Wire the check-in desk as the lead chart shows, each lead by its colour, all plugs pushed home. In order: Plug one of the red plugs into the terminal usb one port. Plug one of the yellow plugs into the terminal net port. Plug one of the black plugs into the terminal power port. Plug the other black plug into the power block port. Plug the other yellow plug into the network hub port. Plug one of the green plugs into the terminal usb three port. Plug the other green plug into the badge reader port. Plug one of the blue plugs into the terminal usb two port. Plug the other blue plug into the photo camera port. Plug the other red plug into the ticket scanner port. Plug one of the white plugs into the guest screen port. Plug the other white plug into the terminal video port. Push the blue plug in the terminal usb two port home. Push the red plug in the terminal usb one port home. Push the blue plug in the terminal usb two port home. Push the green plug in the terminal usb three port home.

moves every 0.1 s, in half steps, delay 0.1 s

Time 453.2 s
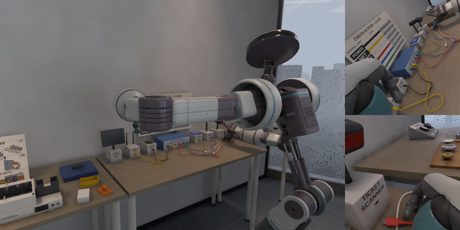C512 R628662759458578547574500567009t525537633i526579635m509554593e709628631 L454591567500598518469517406009t524462633i526420635m509446593e486539431

hold
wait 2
R500498502t500503500i500497501
R502496502t500505500i500496501
R502496502i500495500
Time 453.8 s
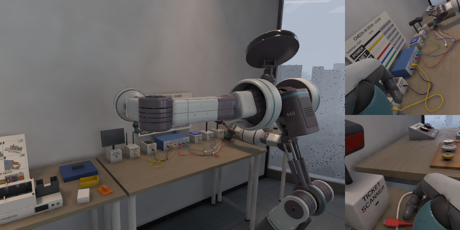C512 R628662759458578547574500567009t524538634i526578635m509554593e709628631 L454591567500598518469517406009t524462633i526420635m509446593e486539431

Rt500504500i501494500
Ri501495500
Rt500503500i501495500
Rt500503500i500495500
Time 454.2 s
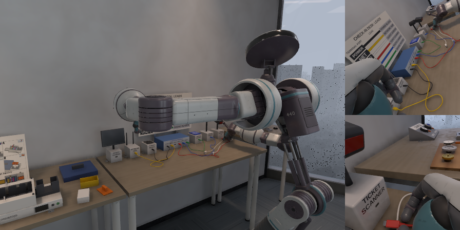C512 R629661759458578547574500567000t524543634i527571636m509554593e709628631 L454591567500598518469517406009t524462633i526420635m509446593e486539431

Rt500504500i500495500
Rt500501498i500498498
Rt501505496i501495496m500500497
Rt501509494i502491493m500499496
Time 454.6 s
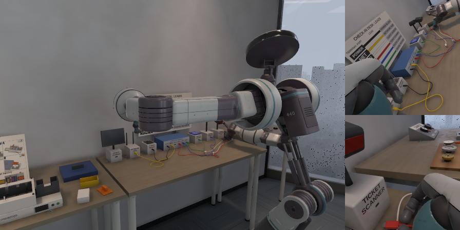C512 R629661759458578547574500567000t524544634i527569637m509554593e709628631 L454591567500598518469517406009t524462633i526420635m509446593e486539431

Rt501510495i502491495
Rm500500496
Rm500500496
R500498500t501509496i501491496m500500496
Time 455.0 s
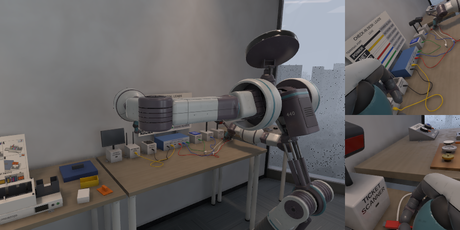C512 R629661759458578547574500567000t524546632i528567634m509553588e709628631 L454591567500598518469517406009t524462633i526420635m509446593e486539431

R502494498m500500496
R504490496m500500496
R505488494500502500500
R507484495500504502500t501510496i502490495m500500497
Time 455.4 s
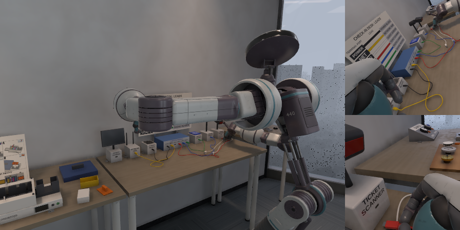C512 R629659759458578547574500567000t524546632i528566635m509554583e710628631 L454591567500598518469517406009t524462633i526420635m509446593e486539431

R505484494498510502500
R505486494496514502500i502490494m500501498
R503488494496518502500
R502488496496522504500
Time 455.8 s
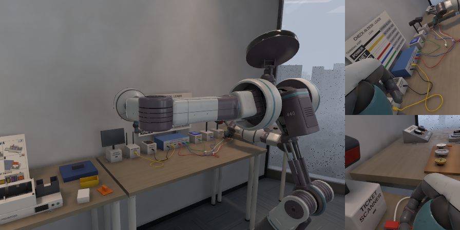C512 R631656758460578549579502561000t524547633i528566636m509554580e708629631 L454591567500598518469517406009t524462633i526420635m509446593e486539431

R502486496496522504500t502510495m500502499e471504509
R502486496496522502500e473500511
R504486496496518502500
R504490496496514502500
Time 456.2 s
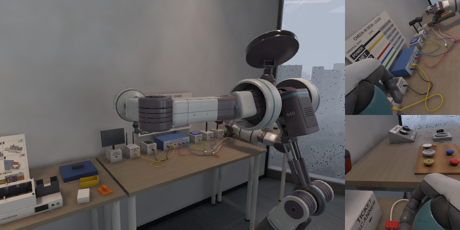C512 R631654757466578552587506549000t524547633i528566636m509556579e703629632 L454591567500598518469517406009t524462633i526420635m509446593e486539431

R504492500498508500500
R504494502498504500500
R504496502
hold
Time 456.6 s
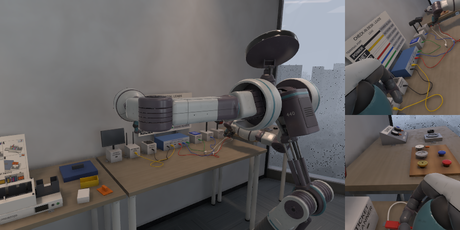C512 R633652757469579553590508542000t524547633i528566636m509556579e701629633 L454591567500598518469517406009t524462633i526420635m509446593e486539431

hold
hold
R496498502502500500500
R490496503
R483492504502500500500
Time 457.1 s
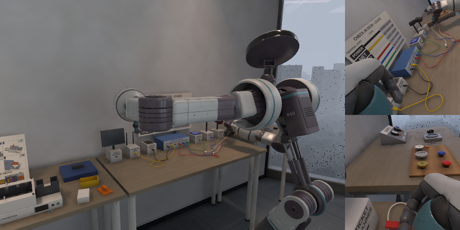C512 R633652757469579553590507542000t524547633i528566636m509556579e701629633 L454591567500598518469517406009t524462633i526420635m509446593e486539431

R481490504502498498500
R483492504
R487494505502500500500
hold
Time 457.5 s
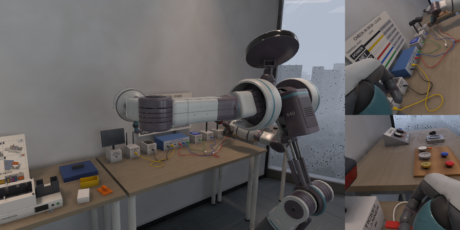C512 R629650758469578554590506543000t524547633i528566636m509556579e698629634 L454591567500598518469517406009t524462633i526420635m509446593e486539431

hold
hold
R500498502
R498498504
R497500506
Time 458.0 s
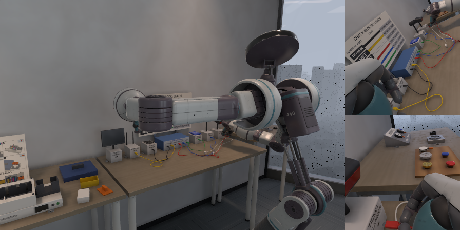C512 R628649759468578554590506543000t524547633i528566636m509556579e697629634 L454591567500598518469517406009t524462633i526420635m509446593e486539431

R497502506
R495500506
R495500506
R497500506
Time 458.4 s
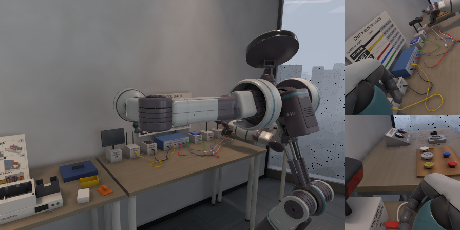C512 R627649760468578554590506543000t524546633i528566636m509556579e695629635 L454591567500598518469517406009t524462633i526420635m509446593e486539431

R500502504
R500502502
R500504502
R502504502
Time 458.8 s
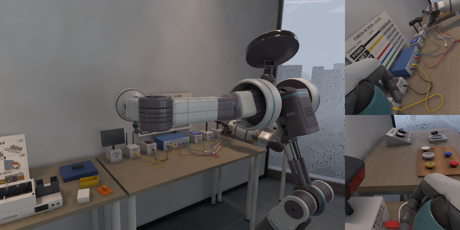C512 R627650761468578554590506543000t524547633i528566636m509556579e695629635 L454591567500598518469517406009t524462633i526420635m509446593e486539431

R502504502
R502504502
R500504504
hold
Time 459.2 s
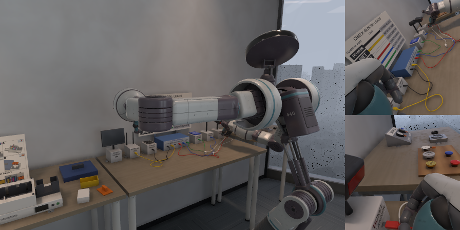C512 R628651761468578554590506543000t524547633i528566636m509556579e695629635 L454591567500598518469517406009t524462633i526420635m509446593e486539431

R500502502
R502504502
R502504502
R500504502
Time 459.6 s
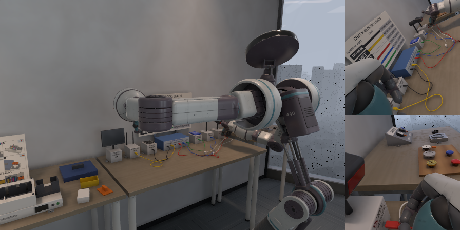C512 R628652762468578554590506543000t524547633i528566636m509556579e695629635 L454591567500598518469517406009t524462633i526420635m509446593e486539431

R500504502
R502504504
R502504504
R500500500
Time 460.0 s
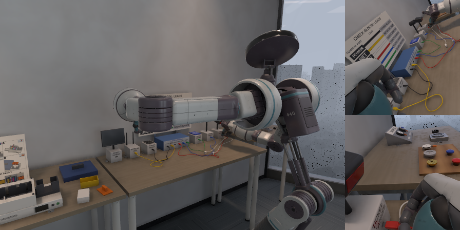C512 R628652762468578554590506543000t524547633i528566636m509556579e694629635 L454591567500598518469517406009t524462633i526420635m509446593e486539431

R498498498
hold
hold
hold
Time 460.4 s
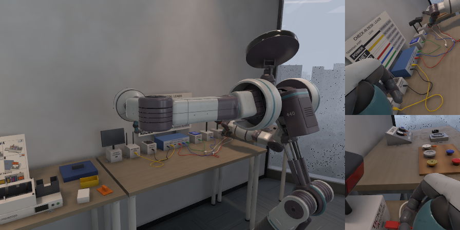C512 R628652762468578554590506543000t524546633i528566636m509556579e694629635 L454591567500598518469517406009t524462633i526420635m509446593e486539431

hold
R500500502
R498500504
hold
R498500504
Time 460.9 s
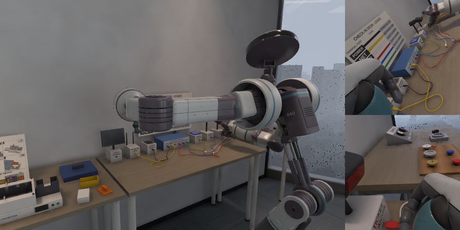C512 R627652762468578554590506543000t524546633i528566636m509556579e694629635 L454591567500598518469517406009t524462633i526420635m509446593e486539431

R498500504
R496500504
R495500506
hold
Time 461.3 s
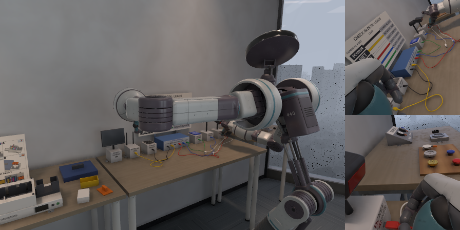C512 R627652763468578554590507543000t524546633i528566636m509556579e694629635 L454591567500598518469517406009t524462633i526420635m509446593e486539431

hold
hold
hold
R500504504495500506500
R500504502491500511500
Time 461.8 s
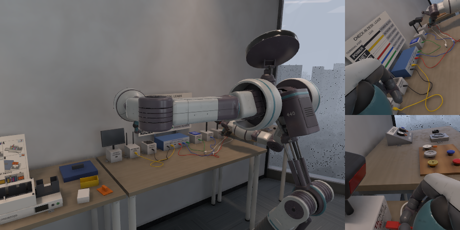C512 R627652763468578554590506543000t524547633i528566636m509556579e694629636 L454591567500598518469517406009t524462633i526420635m509446593e486539431

R500504502493500509500
R500502504
hold
hold
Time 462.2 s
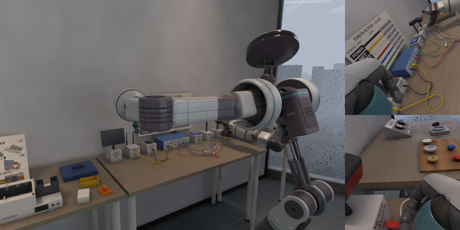C512 R627652763464578551590513542000t524546633i528566636m509556579e693629635 L454591567500598518469517406009t524462633i526420635m509446593e486539431

hold
Rt502510496i502489493
R497504506502500504500
R497504508503500508500
R495502510
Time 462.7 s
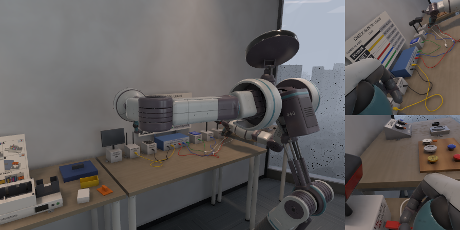C512 R627652763463577552589514542000t523546633i528566636m509556579e694629635 L454591567500598518469517406009t524462633i526420635m509446593e486539431

R493500509498500500500
R493500509497500492500
R493498509497500488500
R493498511497498490500
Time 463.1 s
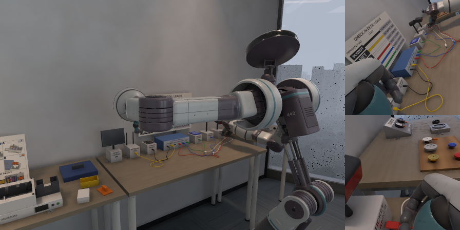C512 R627652763463577551589514542000t523546633i528566636m509556579e693629635 L454590567500598518469517406009t524462633i526420635m509446593e486539431

R493502511499498494500
R495504512500500500500t502511495i502490494
R495506512501500506500
R495506510501500506500
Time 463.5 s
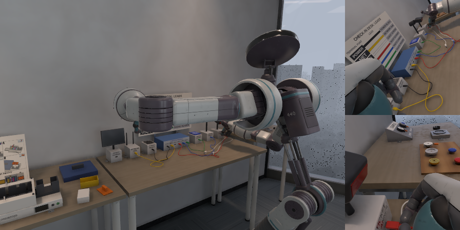C512 R627652763466579551590511543000t523547633i528566635m509556579e692628636 L454590567500598518469518406009t524462633i526420635m509446593e486539431

R493506509
hold
hold
hold
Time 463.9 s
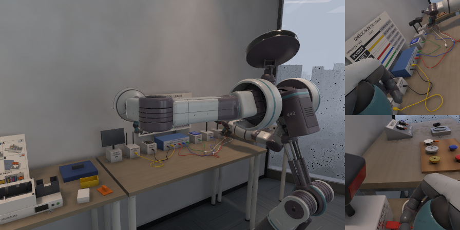C512 R627652764464578551589513543000t523547633i528567635m509556579e692629636 L454590567500598518469517406009t524462633i526420635m509446593e486539431

hold
R500502502t502508496i502492495
R498504500t501503499i501497499
R500504500t500499500i500501500
R500502498
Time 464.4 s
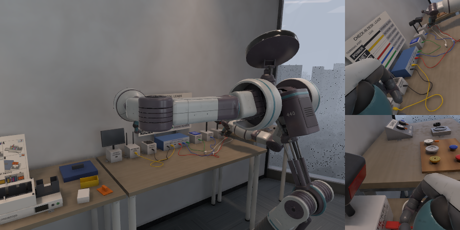C512 R627652764464578551589513543000t523547633i528567636m509556579e692629636 L454591567500598518469517406009t524462633i526420635m509446593e486539431

R500500498t499498500i499502500
R502496496t500498500
R507484491t500496500i499505500m500499504
R514470479t501493500i499508500m500498508
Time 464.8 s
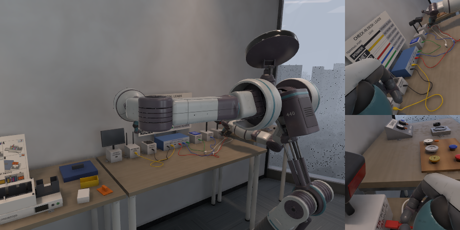C512 R627652763464578551589513543000t523545633i527568636m509556579e693629635 L454591567500598518470517406009t524462633i526420635m509446593e486539431

R526442462500498500500i499508500m500498509
R535418447500494500500m500499509e563492488
R532422443500474498500t501499500e592482485
R522438444503454494500m499500504e609474479
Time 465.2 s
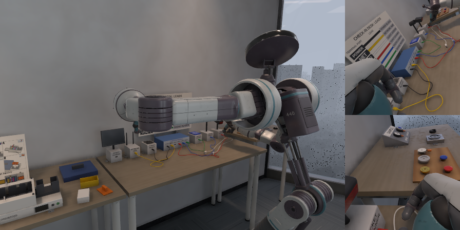C512 R632638754462578550588512546007t524539633i526577636m509554590e707627632 L454591567500598518469518406009t524462633i526420635m509446593e486539431

R502462444505440492500e609472475
R485478444505436492500e601466476
R475494447503434492500e592460481
R471498453505434494500e584452488
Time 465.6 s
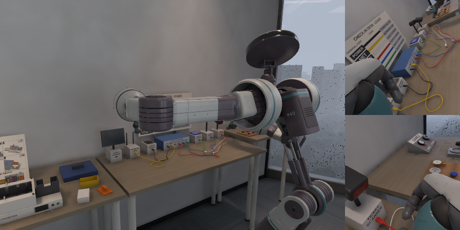C512 R631631741450579534561505579007t525539633i526577636m508554592e728620628 L454591567500598518469518406009t524462633i526420635m509446593e486539431

R468504455505434494500
R470504457505432494500
R468504461505432494500
R468508461505432494500
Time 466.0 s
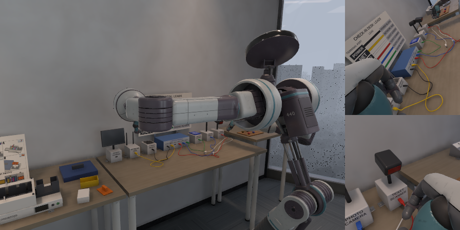C512 R625632732444582514523499597007t525539633i526577636m508554592e739612628 L454591567500598518469517406009t524462633i526420635m509446593e486539431

R466510462505432492500
R464510462505432492500
R462510462503434494500
R462510462503434494500
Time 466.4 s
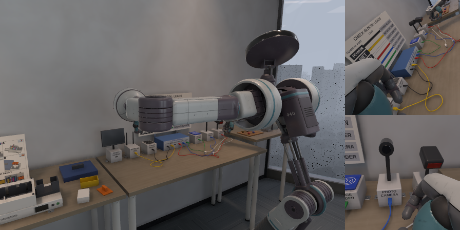C512 R618634722450586490473496596007t525539633i526577636m508554592e745600633 L454591567500598518469517406009t524462633i526420635m509446593e486539431

R460512460505434494500
R456516455505434494500
R451524449503436494500
R449528449503442494500
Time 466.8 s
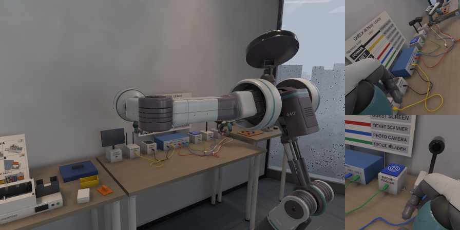C512 R610638712465589472432496573007t525539633i526577636m508554592e738598640 L454591567500598518469517406009t524462633i526420635m509446593e486539431

R456536455503456494500
R465542464500472496500
R482540478500486498500
R495532491
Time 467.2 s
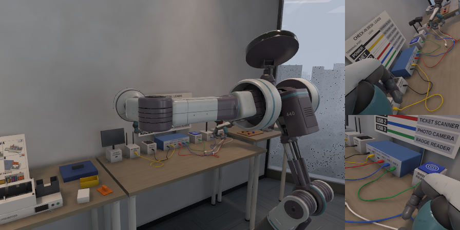C512 R602645702479591465412498547007t525539633i526577636m508554592e727604643 L453591567500598518469517406009t524462633i526420635m509446593e486539431

R500516498
hold
hold
hold
